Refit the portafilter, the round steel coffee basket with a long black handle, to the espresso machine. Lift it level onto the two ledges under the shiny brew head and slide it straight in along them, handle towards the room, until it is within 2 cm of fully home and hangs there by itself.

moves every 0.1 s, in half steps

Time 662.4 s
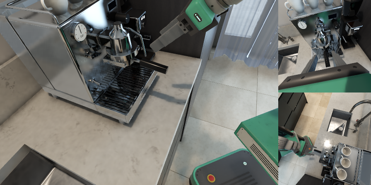C548 R508559349437571531544500590058e642514310

hold
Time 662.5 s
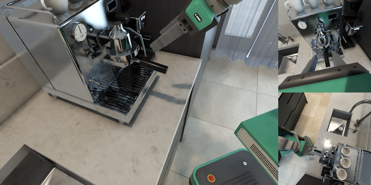C548 R508559349437571531544500590058e642514310

done
